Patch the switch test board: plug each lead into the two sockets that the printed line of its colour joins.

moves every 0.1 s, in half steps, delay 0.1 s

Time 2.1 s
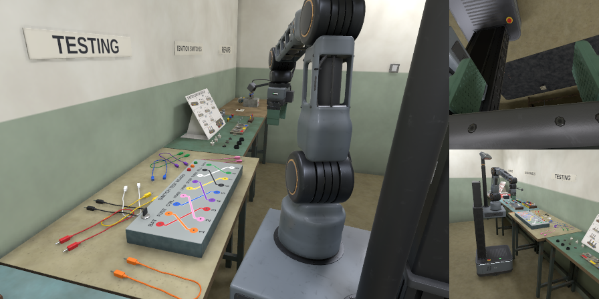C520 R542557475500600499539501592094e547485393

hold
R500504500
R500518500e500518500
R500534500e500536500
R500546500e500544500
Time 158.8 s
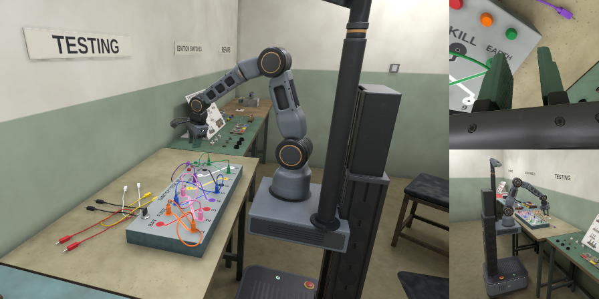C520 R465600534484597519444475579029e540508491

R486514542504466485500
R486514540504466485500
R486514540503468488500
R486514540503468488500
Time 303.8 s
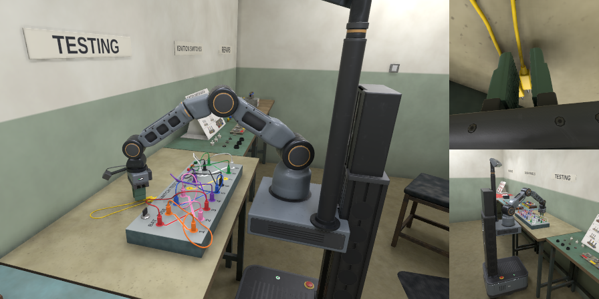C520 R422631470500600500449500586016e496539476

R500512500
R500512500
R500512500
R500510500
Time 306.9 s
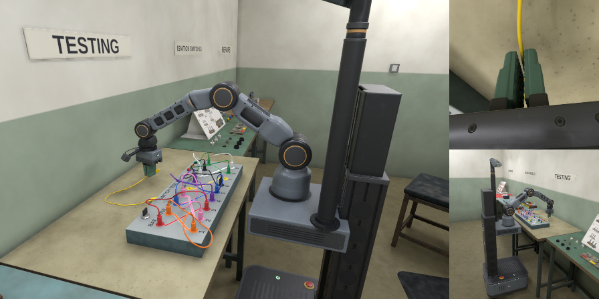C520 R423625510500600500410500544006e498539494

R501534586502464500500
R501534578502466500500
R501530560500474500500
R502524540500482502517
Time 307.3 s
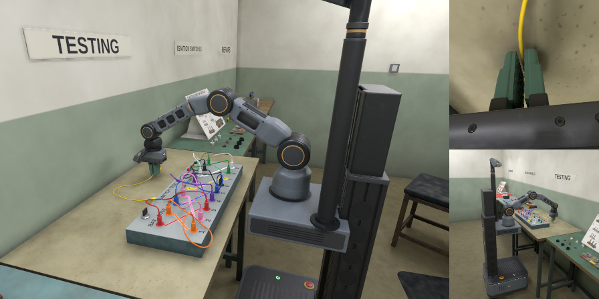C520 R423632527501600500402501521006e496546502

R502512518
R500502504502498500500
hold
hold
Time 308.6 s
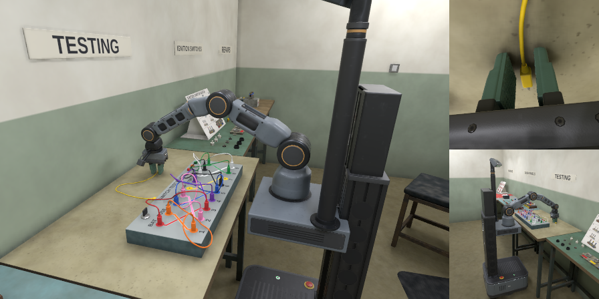C520 R424632533503598520401500517023e495546500

R501494510538500494500
R501494508538500494500
R501494506540500494500
R501494506539500492500
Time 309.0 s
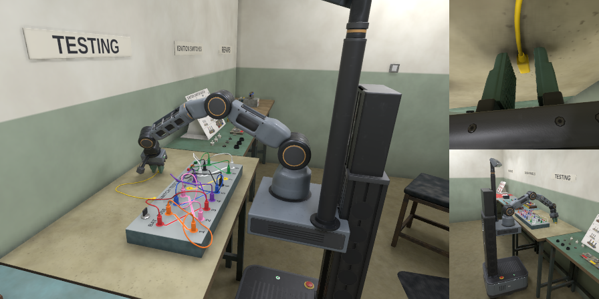C520 R424631535507588547401499517023e493547495

R503494508537502492500
R501494508538502494500
R501496506538500494500
R500500504538500494500
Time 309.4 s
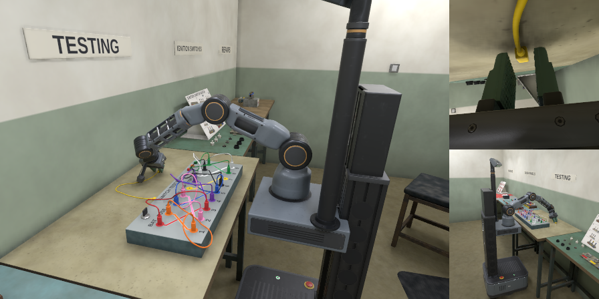C520 R425630536512573567402500517023e491550491

R500502504534500494500
R500502504528500495500
R500500504518500496500
R500500502508500499500
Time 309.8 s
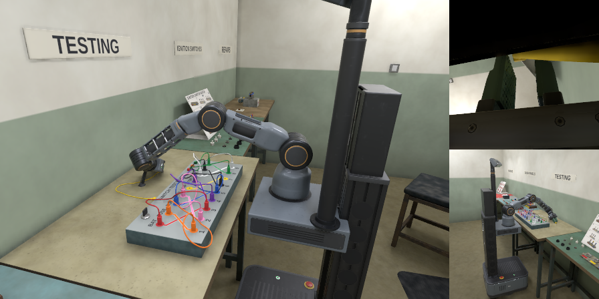C520 R425630537514552584401500517023e488557488

R500500500502500500500
hold
hold
R502500500500500500477
hold
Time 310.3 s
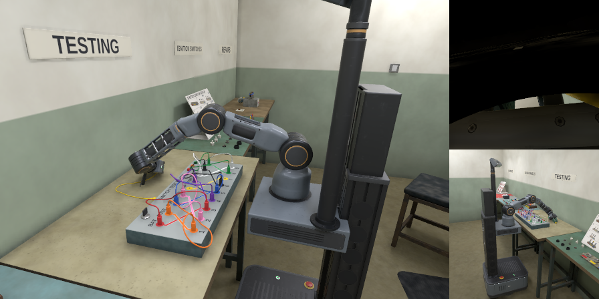C520 R425630537514550585401500517023e487557488

R500500500
hold
hold
hold
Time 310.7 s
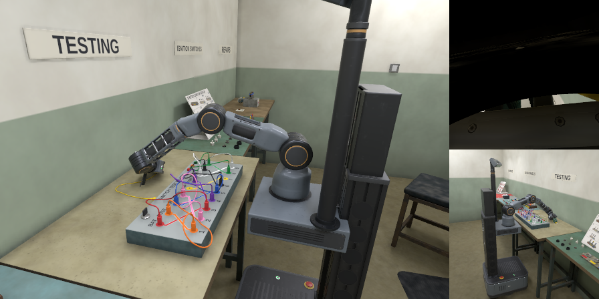C520 R425630537514550585401499517011e488557488

R500490504
R499462512496498500500
R499436528492494501500
R498428555484490502500
R496434575478486502500
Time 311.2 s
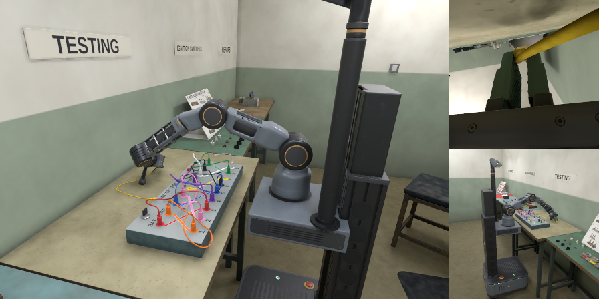C520 R424623540512553584401500515011e490551489

R495438585474484503500
R493442587474484503500
R492444589474484501500
R493446587474484499500
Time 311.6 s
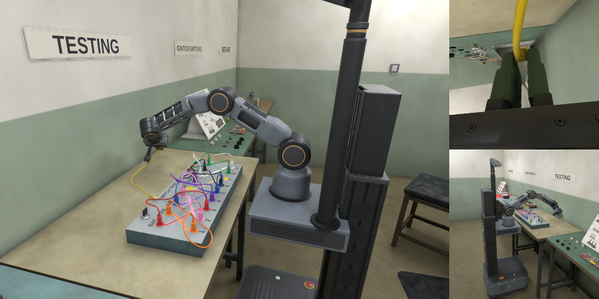C520 R423609558503568574400500504011e497542499

R495446585472482499500
R498452573472480499500
R503460544470480497500
R510474501469480495500
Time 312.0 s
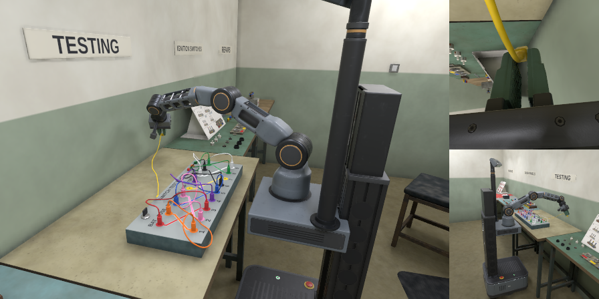C520 R422597576494582557400500491011e500545511

R521486451469480493500
R529496416469480493500
R533498398469480491500
R534502390469480489500
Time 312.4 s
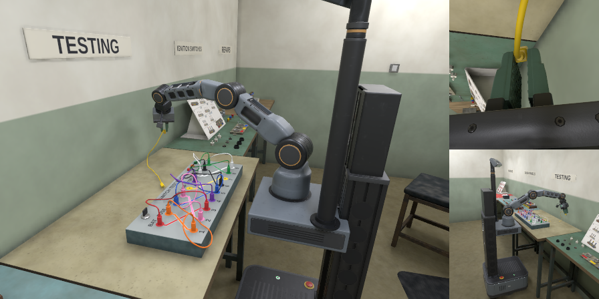C520 R427593566491594533403499474011e507535509

R534504386469480489500
R534504388470482487500
R534502388470482487500
R534502388472480485500
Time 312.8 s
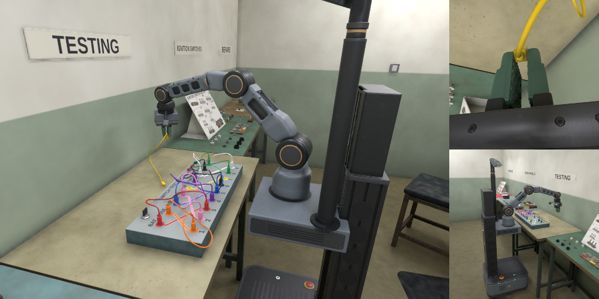C520 R434594542496599510408500461011e513525501

R536504385472480485500
R536504387472482485500
R534504388472482483500
R534504388474482481500
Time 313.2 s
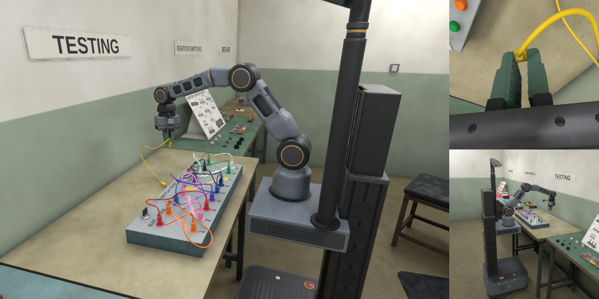C520 R442594517506599489415499448011e516521495

R534504388476482481500
R534510390476482481500
R535524394478482480500
R532540402480484482500
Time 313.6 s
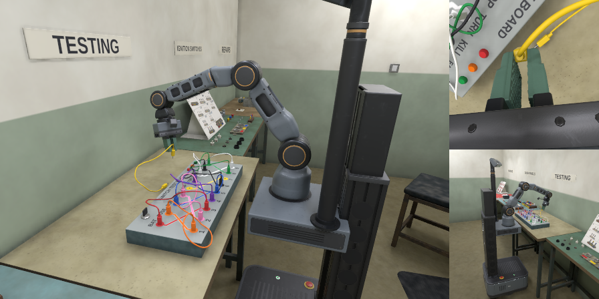C520 R449596493522594474423500437011e516520489

R529560412482486484500
R523572431486488485500
R512568458491492491500
R512550483
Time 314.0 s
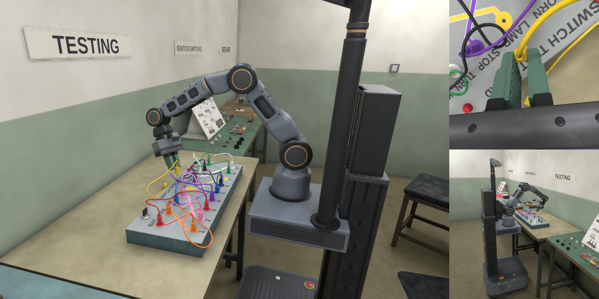C520 R454607477534588466429500430011e512522486

R528526497
R540508502500500500500
R543502503
R539500504
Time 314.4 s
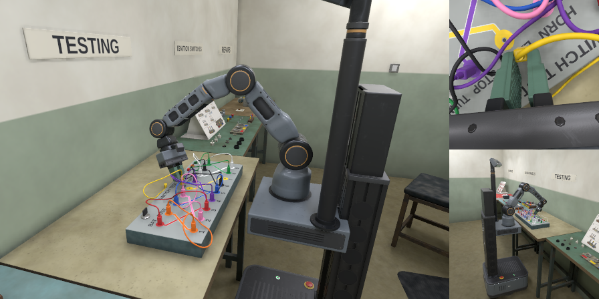C520 R461614475536587465430500429011e514521485

R528496503
R516494502
hold
hold
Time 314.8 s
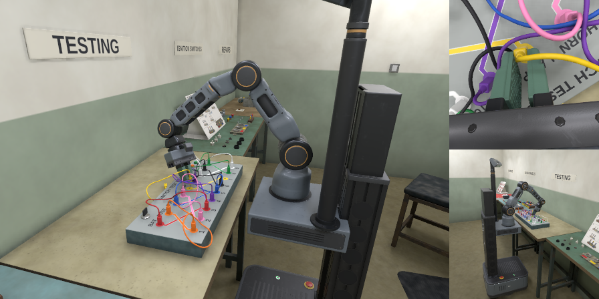C520 R466613476536587465430500429011e517519485

R500500500
hold
R500502502
R494506503
R497508506
R507504509
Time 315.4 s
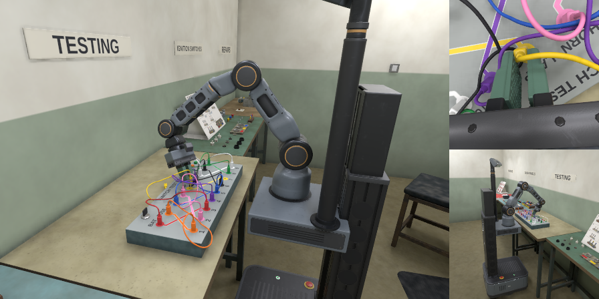C520 R466614476536587465430500429011e516520486

R517502512
R520500514
R517500512
R511498507
